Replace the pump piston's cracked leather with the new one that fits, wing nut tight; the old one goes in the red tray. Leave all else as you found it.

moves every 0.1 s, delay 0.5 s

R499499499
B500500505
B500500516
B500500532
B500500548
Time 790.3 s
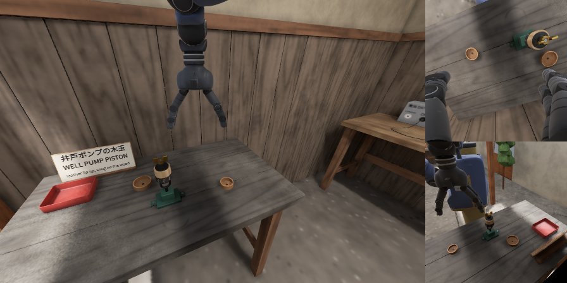C529 R486549374500600500400500502152t500408677i515590678m485590678e581450316

B500500560
B500500568
B500500572
B500500572
B500500567
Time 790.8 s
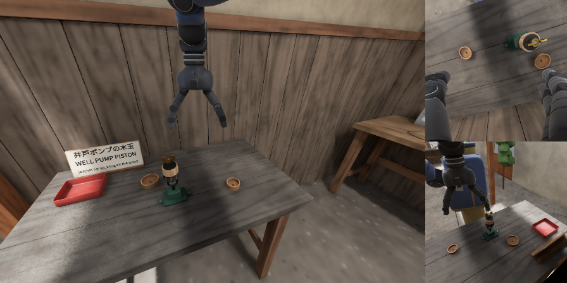C529 R486549375500600500400500502152t500408677i515590678m485590678e580451316

B500500558
B500500545
B500500530
B500500514
hold
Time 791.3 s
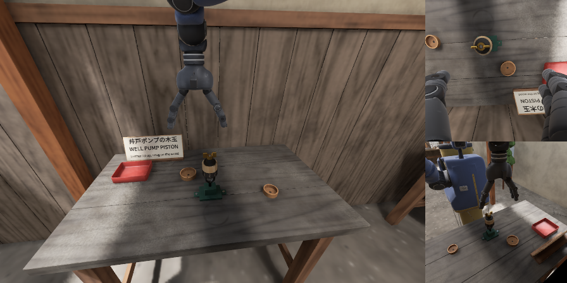C529 R486549374500600500400500501152t500408677i515590678m485590678e581450316

hold
hold
hold
R507502496t500504500i500496500m500496500
R515504492t500512500i500488500m500488500
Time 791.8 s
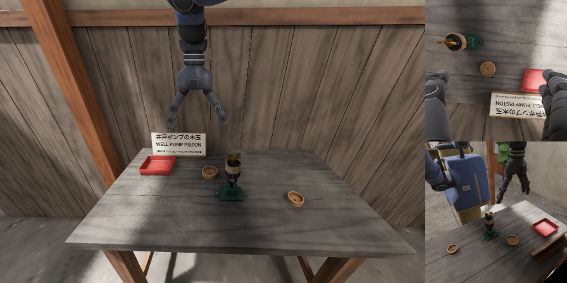C529 R486549374500600500400500502152t500408677i515590678m485590678e581450315

R520505490
R519505491t500510499i500490499m500490499
R519506491t500508499i500490499m500490499
R518506491t500507500i500489500m500489500e520503495
R519505491t500506500i500488500m500488500
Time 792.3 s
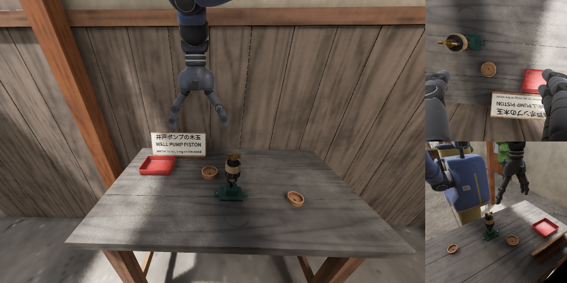C529 R488550374500600500400500502152t500411677i515588678m485588678e582451315

R519505491t500506500i500487500m500487500
R519505491t500507500i500488500m500488500
R519506491t500508500i500488500m500488500
R518505491t500508500i500488500m500488500
R517505492t500509500i500488500m500488500e517503494
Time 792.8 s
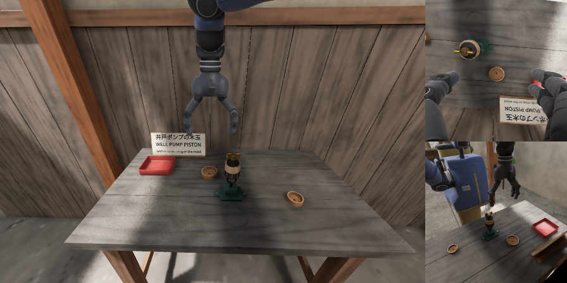C529 R498554369500600500400500501120t500426677i515569678m485569678e593453313

R510502494t500509500i500488500m500488500
Rt500510500i500490500m500490500
Rt500510500i500495500m500495500
Rt500511500i500496500m500496500
Rt500512500i500498500m500498500
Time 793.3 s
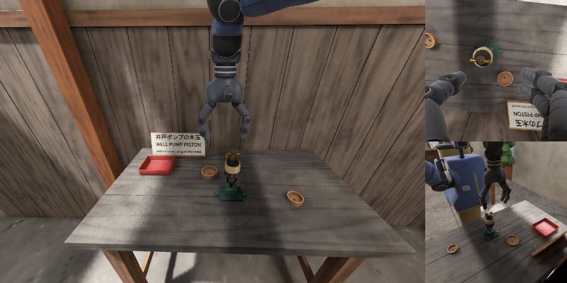C529 R509557365500600500400500501091t500437677i515551678m485551678e604455311

Rt500502500i500497500m500497500
Rt500509499i500491499m500491499
R498498498t500502500i500499500m500499500
Rt500511498i500494499m500494499
Rt500501500i500504500m500504500
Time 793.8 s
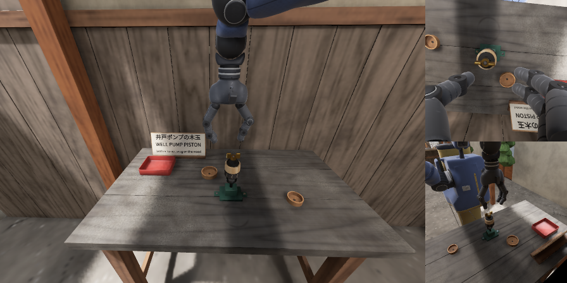C529 R511558364500600500400500501062t500454677i515539678m485539678e606455309

Rt500499500
hold
R498502493
R496510482501501500500
R495518475
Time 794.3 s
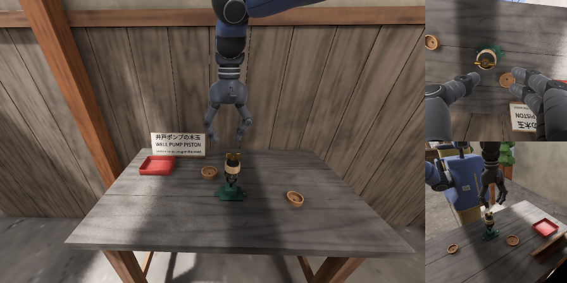C529 R510557364500600500400500501048t500463676i515534677m485534677e606455309

R495523477
R496525484e505510510
R497525492e503510511
R502519500
R511510510
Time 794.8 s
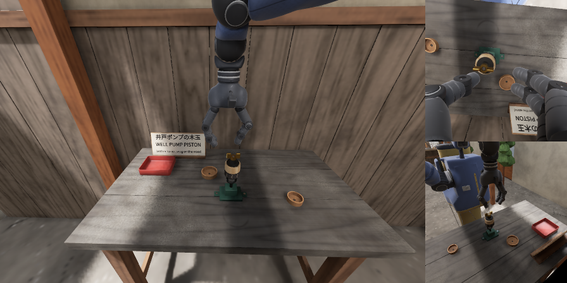C529 R509561358500600501400500502055t500460676i515538678m485538678e608456310

R514502517
R510499520
R503498517
hold
R499499502t500500501
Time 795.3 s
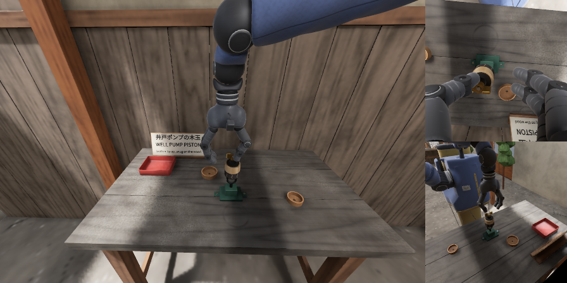C529 R511573356500600500400500502056t500460676i515538678m485538678e610461314

hold
hold
R484499512e483498508
R469499520e469498515
R461499503e469497514
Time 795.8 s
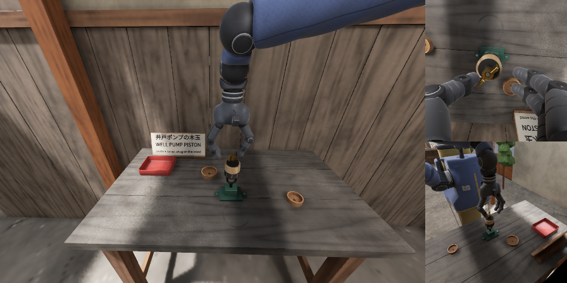C529 R513573363500600500400500502056t500460676i515538678m485538678e611462315

R467498476t500503499e484497505
R492497459e509498493
R519497461t500503499e530502485
R538498486e539506485
R539499514e531509491
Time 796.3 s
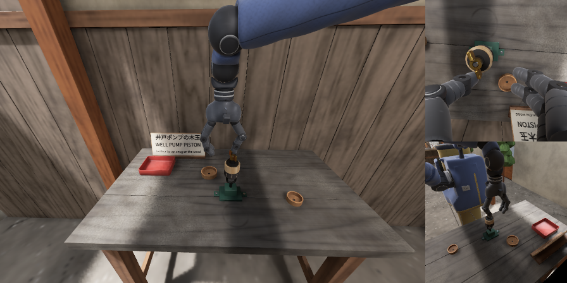C529 R504573367501600500400501503058t500458677i515538678m485538678e601461319

R516500535e505507505
R489500540t500497500e480503516
R465499522e465498519
R457498496t500499500e468497514
R473497469e489496502
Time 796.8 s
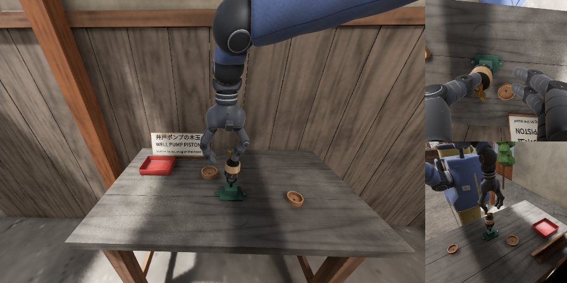C529 R512572358500600501400500502053t500463676i515538678m485538678e611461314

R498498456e513498491
R526498467t500502500e533503485
R540499491t500501501e539508485
R532499521e524509495
R512499539t500498501e500506507
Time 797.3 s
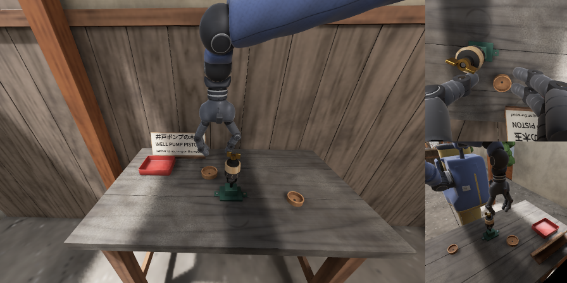C529 R501572365501600500400501502058t500458676i515538678m485538678e601461319

R482499536e475501517
R461499518t500498500e464498519
R460498487e473496511
R476498464t500502499e493496500
R506498459e520500489
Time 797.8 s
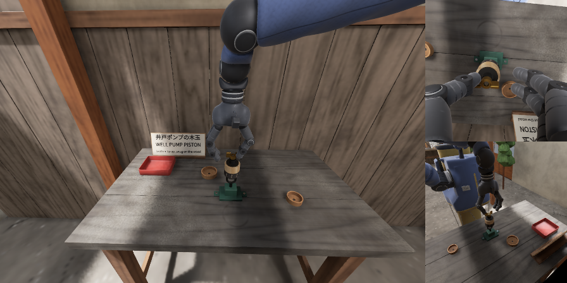C529 R513571361499600500400499502054t500462677i515538678m485538678e611462314

R531498471e536504483
R539498499
R531499525
R503500539
R476500535t500498501e470500518
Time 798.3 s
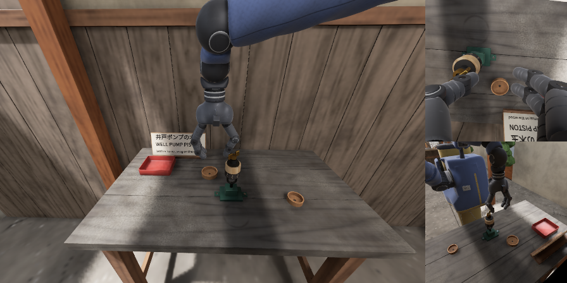C529 R502572357501600501400501502055t500461676i515538678m485538678e603460318

R459499510e464495516
R461497482e475495508
R484497462e501497497
R512498458t500503499e524500487
R534498478e538505484
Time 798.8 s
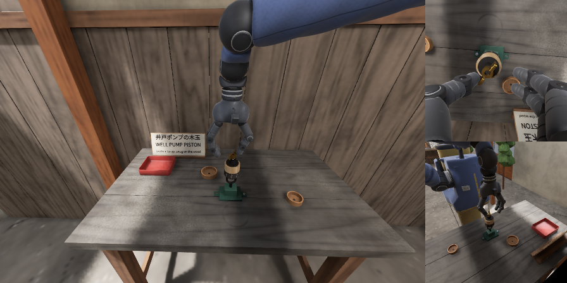C529 R509571367500600499400500503057t500459677i515538678m485538678e606462318

R541499504e535509488
R522500528e513508501
R499500536t500498501e490504511
R489499526
hold
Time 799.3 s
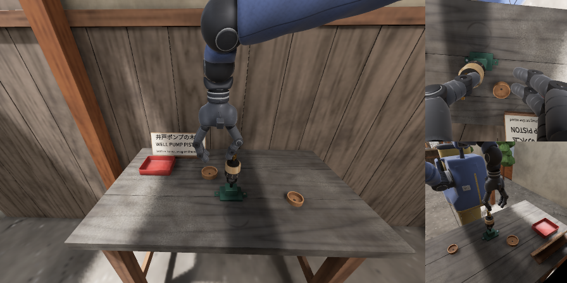C529 R507571355500600501400500502054t500462676i515538678m485538678e608461316

R499498499
hold
R501500498t500505500i500497501m500497501
R507501493t500512500i500489501m500489501
R514502487t500504499i500497500m500497500
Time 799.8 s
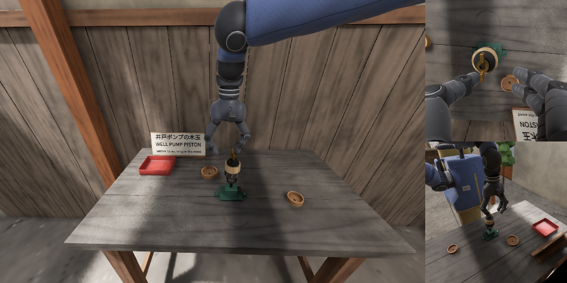C529 R511571366500600500400500502055t500460677i515538678m485538678e608462317

R516502486t500504499i500496499m500496499
R513502488t500504500i500496500m500496500
R506501493t500503500i500498500m500498500
R501500497t500504499i500496499m500496499
Rt500501500i500497500m500497500
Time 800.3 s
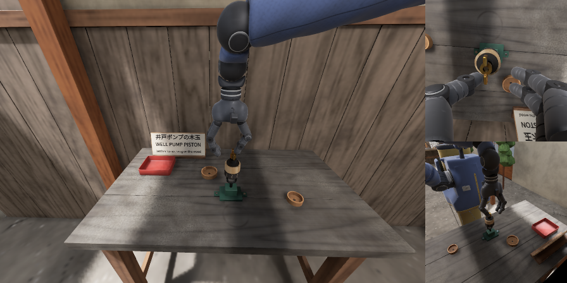C529 R514572364500600500400500502041t500468677i515532678m485532678e612463315

Rt500502500i500498500m500498500
Ri500498501m500498501
Rt500504500i500496500m500496500
Rt500504500i500495500m500495500
Rt500504501i500495500m500495500
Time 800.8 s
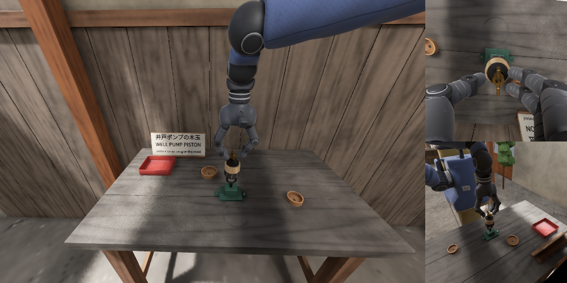C529 R518573361500600500400500502034t500472676i515528677m485528677e616464314

Rt500504500i500495500m500495500
Rt500504500i500495500m500495500
Rt500505500i500495500m500495500
Rt500505500i500495500m500495500
Rt500505500i500495500m500495500
Rt500505500i500495500m500495500
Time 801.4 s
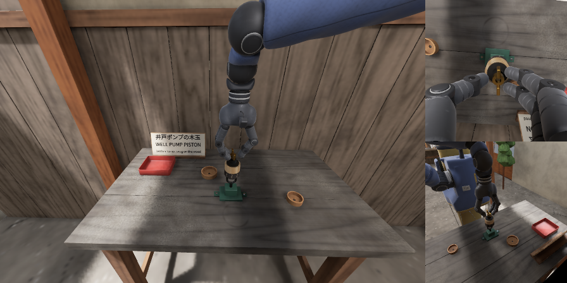C529 R518573361500600500400500502025t500476676i515523678m485523678e616464314

Rt500501500i500499500m500499500
Rt500503499i500498499m500497499
Rt500506497i500496498m500495498
Rt500508496i500494497m500493497
R499496499
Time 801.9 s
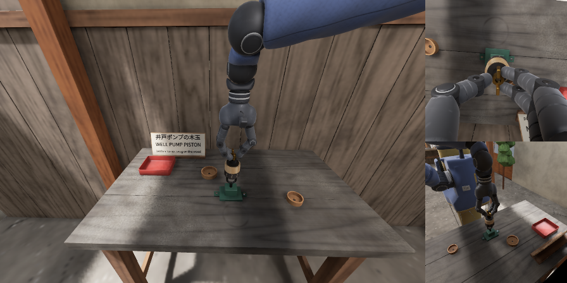C529 R518573361500600500400500502011t500483677i515516678m485516679e616464314

R499493499t500508497i500494498m500493497
R499488499e500494494
R499486499
R499489498
R499495498
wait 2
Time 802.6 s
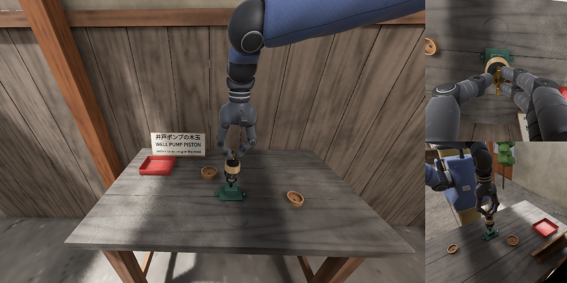C529 R518571361500600500400500502009t500484676i515515678m485516678e615463313

hold
R483498495
R466498491
R452498487e466494514
R448499486e462493514
R448504485e462498517
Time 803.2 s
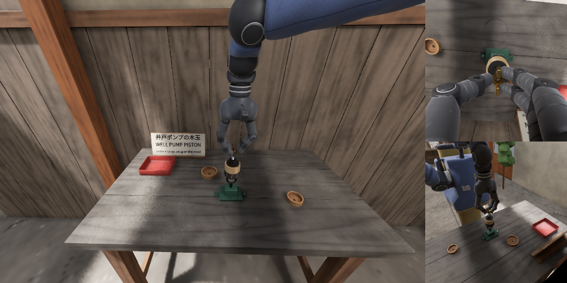C529 R518568361500600500400500502009t500484676i515515678m485516678e615461311

R452513486e464504522
R463529490e472513526
R475542493e480520528
R487551495e488526530
R493553497e492528529
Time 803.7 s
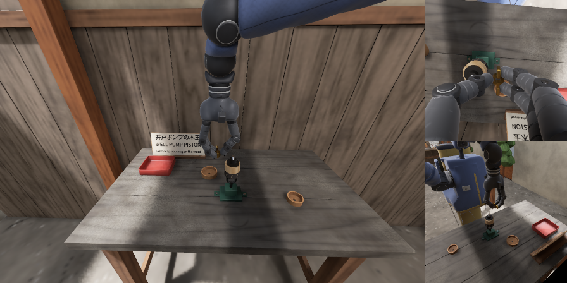C529 R499568356501600501400501502009t500484676i515515678m485516678e598458318

R495553498e492529529
R495553498e491530528
R496549498e492529525
R498544498e493527521
R499532499e496520516
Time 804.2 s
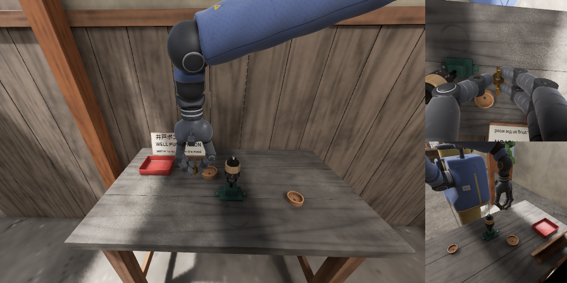C529 R484587353501600500400501502009t500484676i515515678m485516678e586467332

R499521499
R499513499
R500510499t500506498i500496499m500495499
R500505500t500502499i500498499m500498499
Rt500499500i500501500m500501500
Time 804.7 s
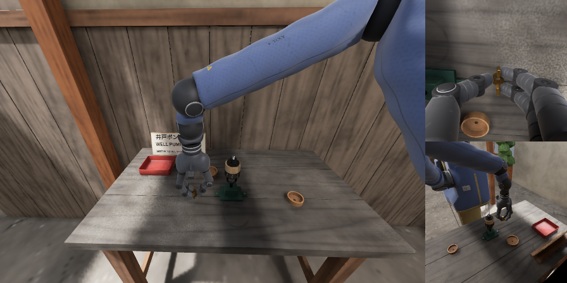C529 R483613352501600500400501502009t500484676i515515678m485516678e581480344

Rt500498500i500502500m500502500
Rt500496500i500504500m500503500
R499500499t500495500i500505500m500505500
Rt500493500i500507500m500506500
Rt500493501i500507500m500507500
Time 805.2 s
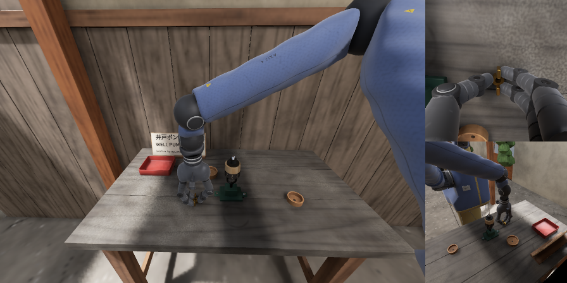C529 R483619352500600500400500502010t500483676i515515678m485516678e580483346

Rt500494501i500506500
Rt500495502i500504501m500504501
Rt500497501
Rt500502500i500498500m500497500
Rt500506499i500495499m500494499
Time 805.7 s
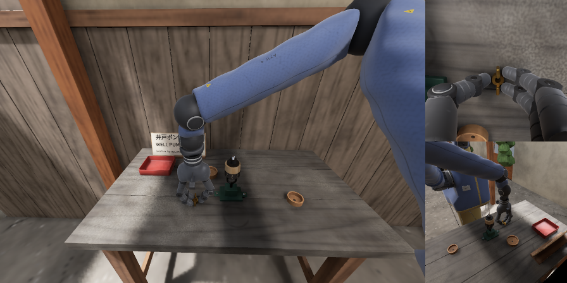C529 R483619352500600500400500502022t500477676i515521677m485522678e580483346

Rt500508497i500494498m500493498
Rt500507498i500494499
R499497499t500492501i500506501m500506501
R499482499t500481502i500516501m500516501
R500465499t500473502i500524501m500524501e509481484
R504451500i500519501m500520501e515473477
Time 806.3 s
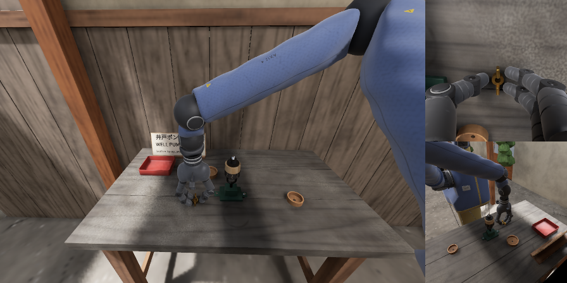C529 R483619352500600500400500502021t500479676i515522677m485521678e580483346

R509446501m500512500e519473474
R514446504e524475473
R518448505e526477472
R521448505e525478471
R522448505e524479470
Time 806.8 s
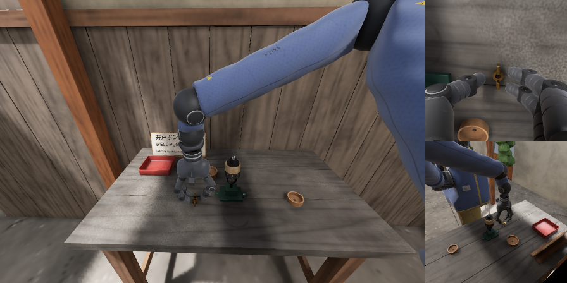C529 R483612352500600500400500502044t500466676i515533678m485532678e582479343

R524450506e524481470
R528454507e524484471
R537468509e529492475
R544483511e533500480
R542503511e530508490
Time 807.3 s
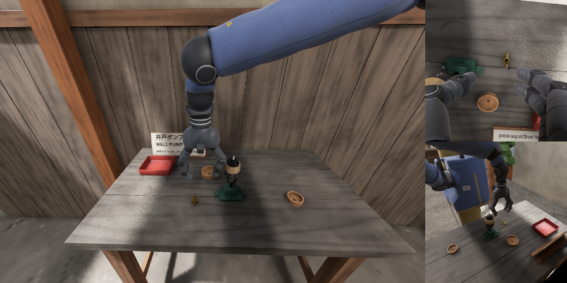C529 R491585354500600501400500502067t500455677i515544679m485544678e594466328

R531517508e523512499
R516531504e513516510
R505536501t500504500i500495499m500496500e505517516
R499535499t500505500m500495500
R498527499t500505500i500495500
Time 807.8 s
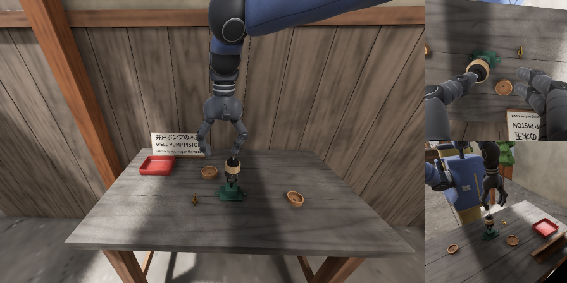C529 R511566359499600500400499502067t500455677i515544679m485544678e612460313

R499514498t500505500i500495500m500495500
Rt500505500i500495500m500495500
Rt500505500i500495500m500495500
R499499499t500505500i500495500m500495500
Rt500501500i500501500m500495500
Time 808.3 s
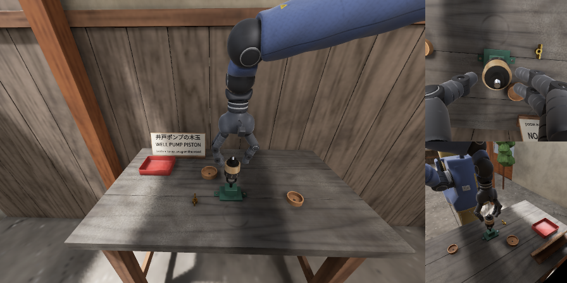C529 R517583361500600500400500502060t500458677i515540678m485541678e615468319

Rt500507498i500495499m500495499
Rt500514496i500489497m500490497
Rt500521494i500484496m500485496
hold
Ri500485496
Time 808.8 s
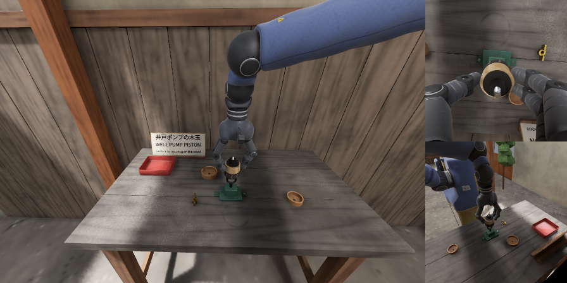C529 R518585361500600500400500502049t500464677i515535678m485535678e615469320

R498498499m500485496
R498493499
R499485499
R499471499e501488486
R499459499e499482481
R499453498e498481479
R500454499e499483480
R506465498e503488483
R514477498e510494485
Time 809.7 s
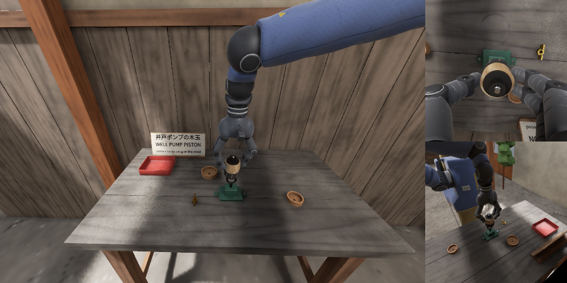C529 R517579361500600500400500502047t500465676i515534678m485534678e615466317

R528490496e522502484
R541498494e533508481
R548505493e539512480
R549511493e539516482
R546520493e537520486
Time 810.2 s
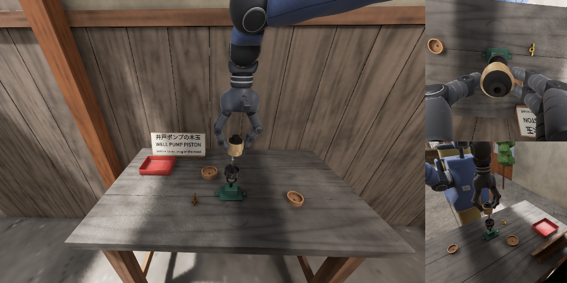C529 R520560361500600500400500502047t500465676i515534678m485534678e617459307

R542527494e535523489
R539531494e534525491
R539532494e533527492
R539532494e533528491
R539533494e532529490
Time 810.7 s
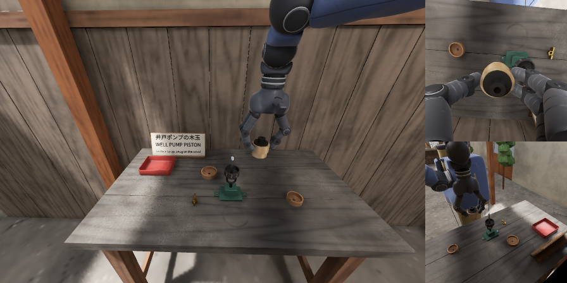C529 R544565358499600500400499502047t500465676i515534678m485534678e635465297

R538533494e531529488
R537531494e529529488
R530525495e524525489
R522518496
R512509497
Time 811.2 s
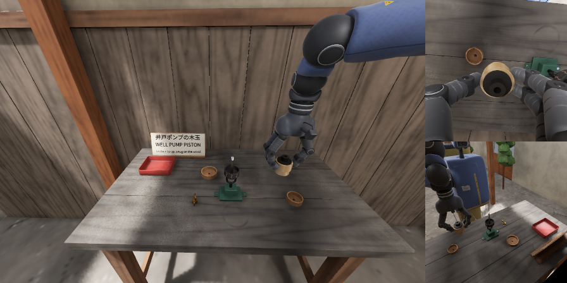C529 R565583355499600500400499502047t500465676i515534678m485534678e652479291

hold
hold
hold
hold
hold
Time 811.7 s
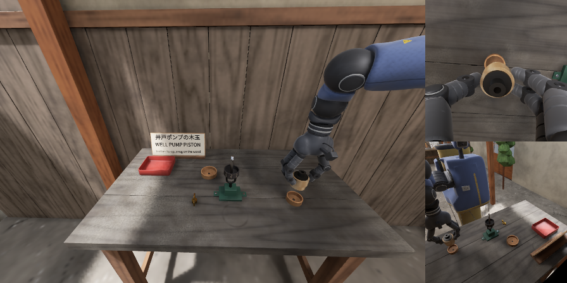C529 R579595353499600500400499502047t500465676i515534678m485534678e663490286

R499498500
hold
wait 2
R499513498
R499527498
R499532498e503514510
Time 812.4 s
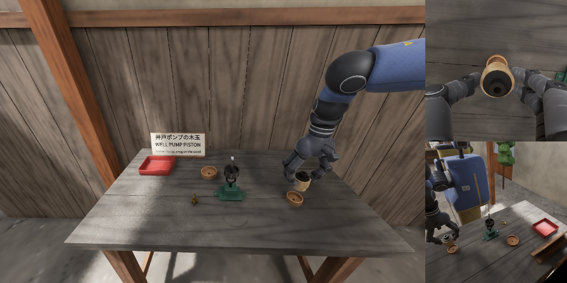C529 R579595353500600500400500502047t500465676i515534678m485534678e663490287

R499526499
R498519498
R498515498
R499513499
R500512499
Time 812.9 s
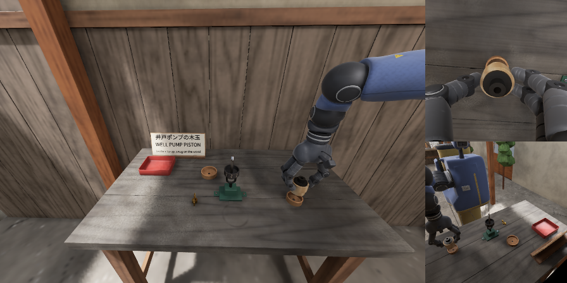C529 R579604353500600500400500502047t500465676i515534678m485534678e663493290

R500509499
hold
hold
R499501499
R499500499t500514496i500489498m500489498
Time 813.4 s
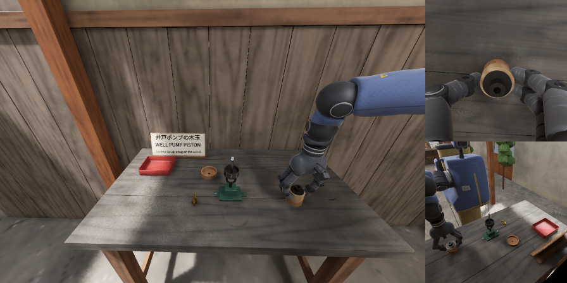C529 R579613353500600500400500502046t500465676i515534677m485534677e664497293

R499499499t500505499i500496499m500496499
R499498499t500499500i500501500m500501500
R499492499t500498500i500502500m500502500
R499483499t500497500i500503500m500503500e500493493
R498468499t500496500i500504500m500504500e498486489
R494456500t500492500i500507500m500507500e495481488
R482452501e487476495
R470455503e478472505
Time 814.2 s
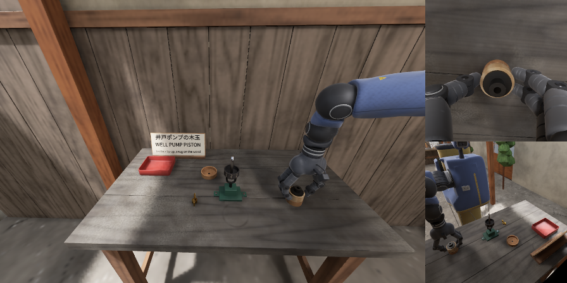C529 R579612352500600500400500502050t500463676i515536678m485536678e664497292

R460459505500499499500e471470512
R456463505e469472514
R455464504e468474514
R455464504e468475513
R455465505e468476512
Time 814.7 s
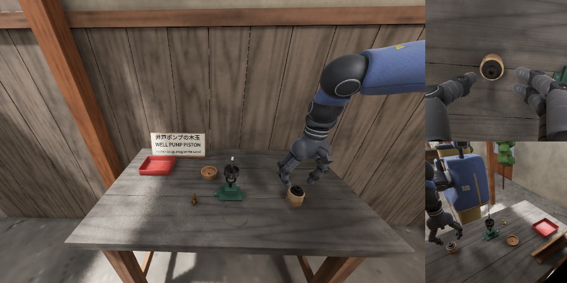C529 R574595353500600501400500502064t500455676i515542677m485542678e661489289

R453467505e466478513
R450473506e464480516
R447481506e462484520
R446492506i500501501e462489524
R449503506e464496526
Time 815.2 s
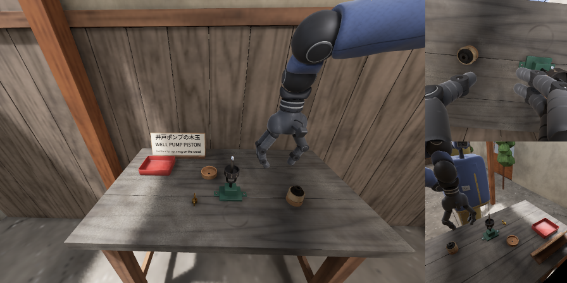C529 R550574357501600501400501502066t500455676i515543677m485543678e640470297

R461519504500500501500e475506528
R475534502e487515528
R489541500e498520525
R497541499t500504501i500496500m500496501e503521521
R499534499i500495500e505519517
